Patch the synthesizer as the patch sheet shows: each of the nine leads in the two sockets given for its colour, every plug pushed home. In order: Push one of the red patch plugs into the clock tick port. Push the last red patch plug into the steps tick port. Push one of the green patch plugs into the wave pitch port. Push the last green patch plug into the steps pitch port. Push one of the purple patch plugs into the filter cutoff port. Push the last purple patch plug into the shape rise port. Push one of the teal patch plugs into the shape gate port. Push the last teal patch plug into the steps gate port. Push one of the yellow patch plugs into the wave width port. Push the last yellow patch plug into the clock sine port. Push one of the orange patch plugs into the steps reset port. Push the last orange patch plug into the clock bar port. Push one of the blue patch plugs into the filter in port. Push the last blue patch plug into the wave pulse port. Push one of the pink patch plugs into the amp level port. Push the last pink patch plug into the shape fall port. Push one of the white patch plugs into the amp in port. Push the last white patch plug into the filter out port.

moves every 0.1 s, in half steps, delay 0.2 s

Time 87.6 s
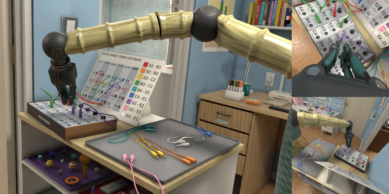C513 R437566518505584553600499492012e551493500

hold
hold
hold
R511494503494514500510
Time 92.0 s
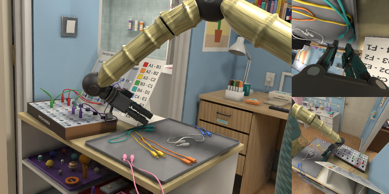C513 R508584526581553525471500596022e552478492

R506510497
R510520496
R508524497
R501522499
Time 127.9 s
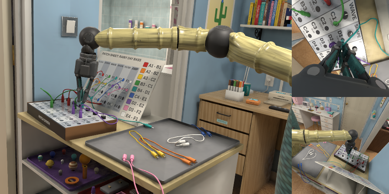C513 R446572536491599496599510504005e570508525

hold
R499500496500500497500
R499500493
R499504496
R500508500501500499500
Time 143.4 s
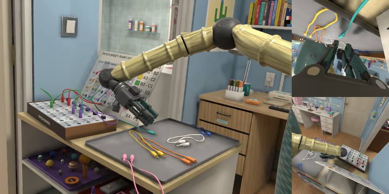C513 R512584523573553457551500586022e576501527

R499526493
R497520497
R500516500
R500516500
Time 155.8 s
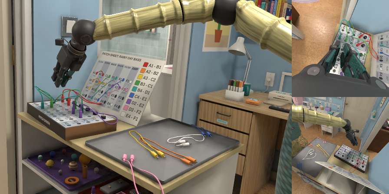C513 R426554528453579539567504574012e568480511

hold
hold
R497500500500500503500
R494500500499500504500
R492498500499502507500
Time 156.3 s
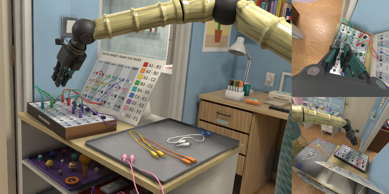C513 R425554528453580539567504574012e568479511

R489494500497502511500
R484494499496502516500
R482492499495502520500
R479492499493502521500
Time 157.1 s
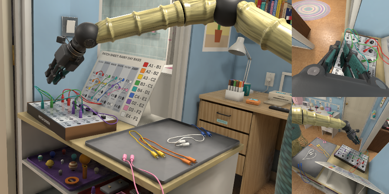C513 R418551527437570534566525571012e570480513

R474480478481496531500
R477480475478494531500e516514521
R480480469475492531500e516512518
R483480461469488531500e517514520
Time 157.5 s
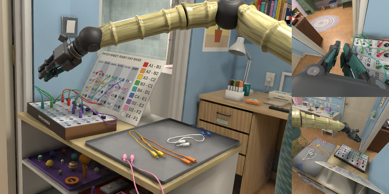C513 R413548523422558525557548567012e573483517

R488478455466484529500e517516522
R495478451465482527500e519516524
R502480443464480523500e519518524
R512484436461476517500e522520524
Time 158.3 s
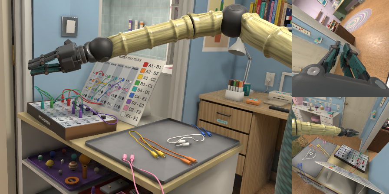C513 R412540501407530479520590538012e580489526

R561502426460462492500e523520522
R568510430462460485500e520520520
R577514433464458479500e519518518
R587518437467458474500e519518518
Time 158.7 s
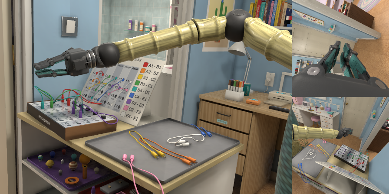C513 R424540485417522448517598514012e585493530

R594522444471458469500e520516517
R598528451477458464500e520520517
R601532456481460459500e519518515
R603532466485462458500e519518515
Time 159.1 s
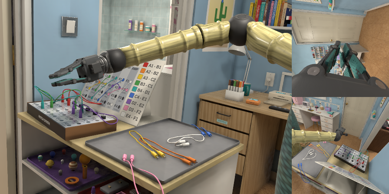C513 R443545472441521422535594499012e590497534

R606534475491464455500e517518514
R604536485497466455500e516516513
R603536492499468455500e516516513
R598534497502470455500e513514510
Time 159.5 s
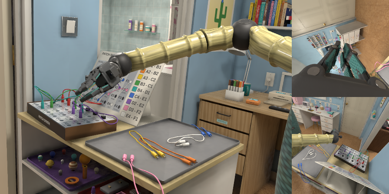C513 R466552466471528408563578503012e594500538

R595534503507472456500e511514508
R589532509511474457500e511514508
R582528513512478459500e511514508
R577526516514480460500e510512507
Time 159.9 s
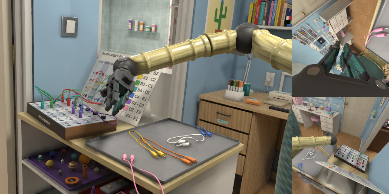C513 R487559466500535406582553520012e599504541

R570524518514482466500e509508506
R562520519514484469500e509508506
R554518519514488472500e509508506
R545516519515488476500e504510504
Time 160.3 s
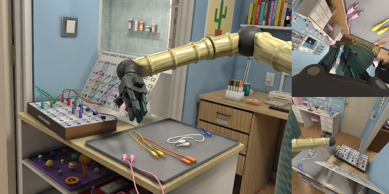C513 R503565469522541411590527535012e602506543

R540512516512490479500e503506503
R533510512511492483500e501504501
R526508511510494487500e501504501
R517506508507496490500e501504501
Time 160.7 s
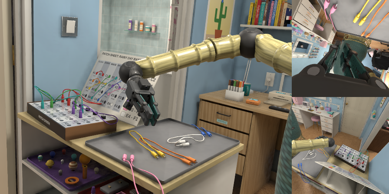C513 R512568473535544418590507543012e604508544

R510502504
R503500500
hold
hold
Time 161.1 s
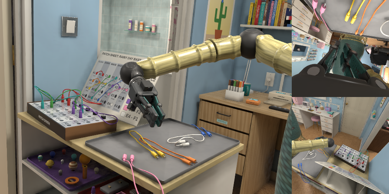C513 R516569475540545420589500545012e605509545

R500498500500498500510
R500500500
R499520499
R500542500
R500556500e492530503
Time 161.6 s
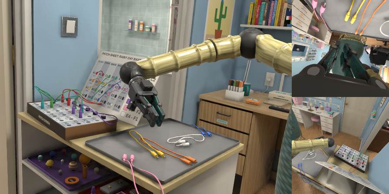C513 R516569475540545421589501546012e605508544

R500556500e492532503
R500546497e493524501
R499532499e496520501
R500518500e499512501
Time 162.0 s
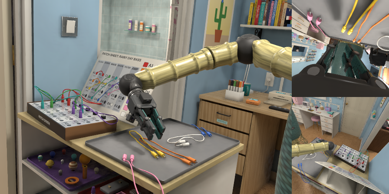C513 R516581475541545421589500546022e603514545

hold
hold
hold
hold
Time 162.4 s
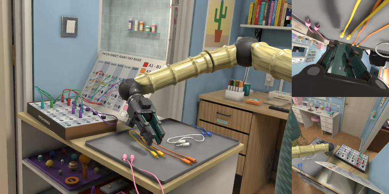C513 R516584475541545421589500546022e602517545

R500500500501502499492
R499504499
R496508496500500500500
R494512497
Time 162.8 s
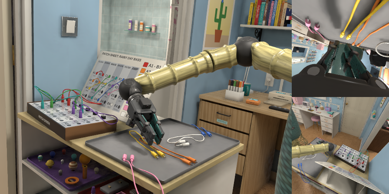C513 R516584475540546421589500545014e602516545

R494510497
R496510496
R496510496
R497510497
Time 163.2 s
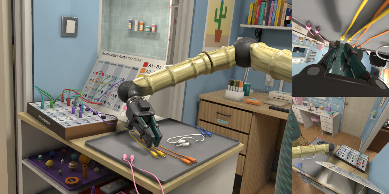C513 R515586474540545421589500545014e601517545

R499510499
R501512499
R500512500
R500510500
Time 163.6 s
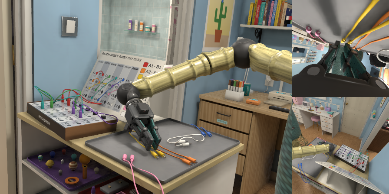C513 R514589474540545421589500545014e600518544

R500510500
R501510499
R499508499
hold
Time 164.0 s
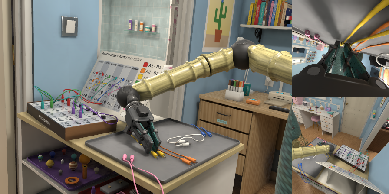C513 R514591474540545421589500545014e599519544

R500500500
R500500500500500500486
hold
hold
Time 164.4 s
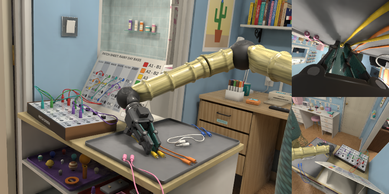C513 R514592474540545420589500545014e599520544

hold
hold
hold
hold
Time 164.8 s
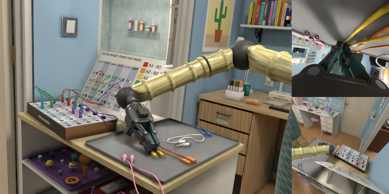C513 R514592474540545420589500545006e599520544

hold
R496472501503502503500e507486501
R490438507507502504500e514460500
R471408522517504508500e508430491
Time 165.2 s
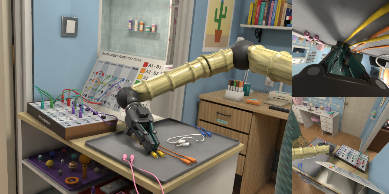C513 R514591474540545421589500545006e599520544

R451398536527508512500e501408482
R426410553537510517500e488404472
R412436565544512518500e476416465
R400456573551514519500e464420457
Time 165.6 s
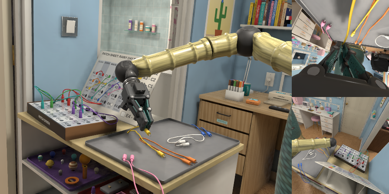C513 R506572480533560427591500541006e601506542

R395468576555516521500e460420450
R395472576561518520500e453418440
R392476576564518520500e447420431
R391478578565516519500e437428424
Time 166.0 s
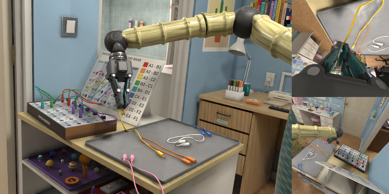C513 R485563496517586452595499531006e593489534

R391480578565516516500e428440416
R391482581565516513500e418456409
R389484582561516512500e410478406
R386488585557514511500e401504409
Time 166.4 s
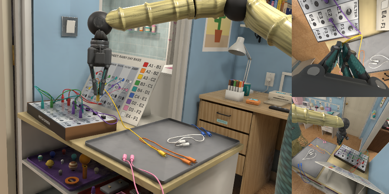C513 R462558513502600494598499519006e580475518

R389500585554512508500e397534414
R401530576547510507500e400562428
R417560562537508505500e413580443
R447580540524504504500e440574467
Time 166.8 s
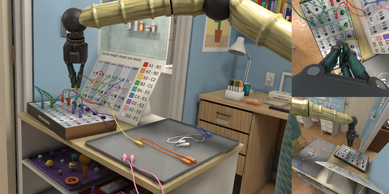C513 R438556531498595532600499508006e559477499

R473580522513502501500e466558486
R492560509
R499540501
R499522499
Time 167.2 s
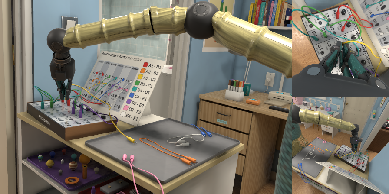C513 R428571539498589545600499505006e545492491

hold
hold
hold
R503500500
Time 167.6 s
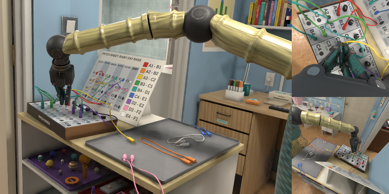C513 R428575539498589545600500505006e544495491

R504504499496500499500
R506508497
R503510500499500499500
R500510500
R500510497
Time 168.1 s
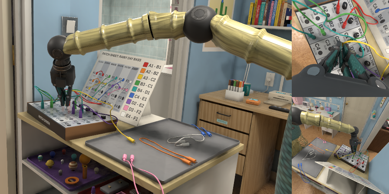C513 R429576539499590544600499505006e544495492

R501512499
R500516500
R500522500
R500526500
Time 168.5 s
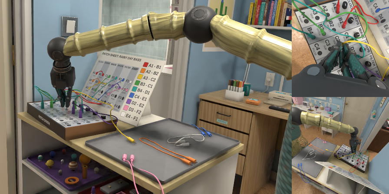C513 R429577539498589545600499505006e544496492

R501518499
R501520499
R500524500
R500528500
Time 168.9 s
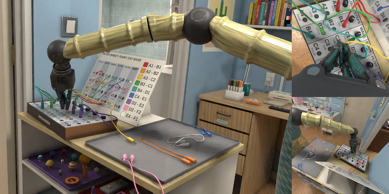C513 R429579539498589545600499505006e544497492

R501532499
R501530499
R501534499
R501538499
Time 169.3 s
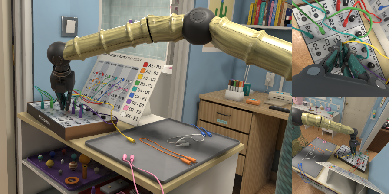C513 R429580539498589546600500505006e543497491

R497504503500500500500
hold
hold
hold
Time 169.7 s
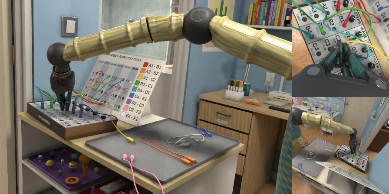C513 R428580539498588547600500505006e543496491

hold
hold
R500500500
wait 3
R500500500500500500510
R500500500500500500506
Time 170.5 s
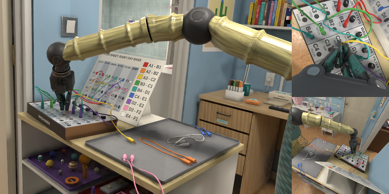C513 R428580539498589546600500505006e543497491

hold
hold
hold
R501482490
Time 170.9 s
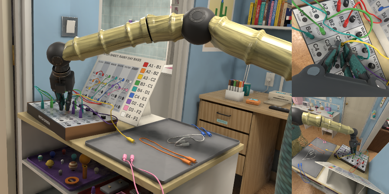C513 R428580539498589546600500505012e543497491

R503454475
R504424459
R504406450e515440481
R511406455
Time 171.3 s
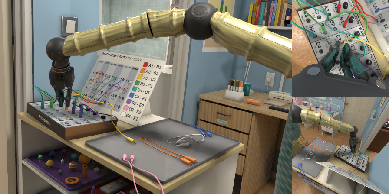C513 R429574536498588547600500505012e544493490

R522420466
R522446480
R511476491
hold
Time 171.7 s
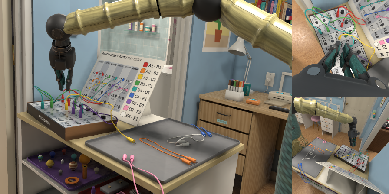C513 R432556527497588547600500505012e548478486

R497504500499500499500
hold
R501498499
hold
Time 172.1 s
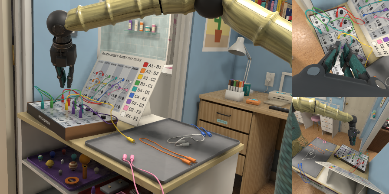C513 R432555527498589546600500505012e550476486

R506500497497500500510
R522498488492496500500
R549498478482490499500e551466545
R580508467463482495500e583470584
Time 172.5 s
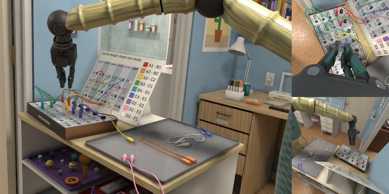C513 R433555526498589545600500506022e550476486

R601520456445474491500e602492613
R604530459435468487500e595526620
R597532461430466482500e576558614
R586528466433468480500e549574593
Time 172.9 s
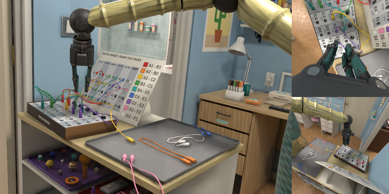C513 R451557518497599517598499521022e566470501

R576528471439470477500e525582569
R575530472442468471500e508588552
R576534471442468468500e492592540
R582542468442466463500e483596528
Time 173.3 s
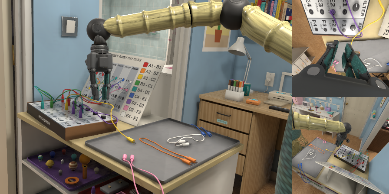C513 R469563511513595473590500544022e578483521

R587550465443466458500e479602521
R582558462451470461500
R569562467463476469500
R545552477477486480500
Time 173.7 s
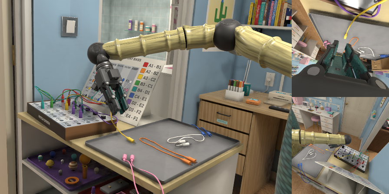C513 R486573504546570445577500564022e577502528

R524538487490494490500
R510520496
hold
R500500500
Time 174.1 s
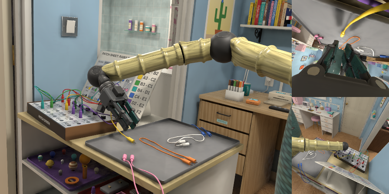C513 R495583500558556441571500571022e575513530

hold
R499502499500500500494
R496514496501498501500
R493524493503498503500
R494524494e493514499
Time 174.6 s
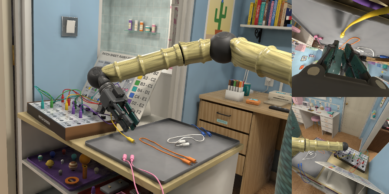C513 R495583500559556441571500571016e575514530

R499520496e499514501
R501518499e499512501
R500514500e500508500
R499508499e501508501
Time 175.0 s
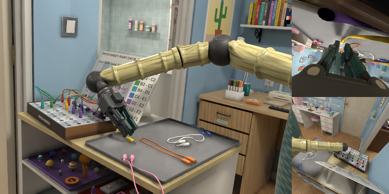C513 R494588499558557442570500571016e574516529

R499506499e500504500
hold
hold
R501500499500500500484
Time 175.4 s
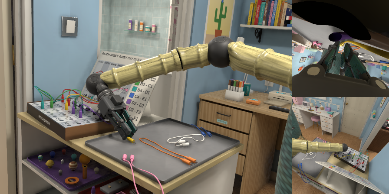C513 R494590499558557442570500571016e573518530

hold
hold
hold
hold
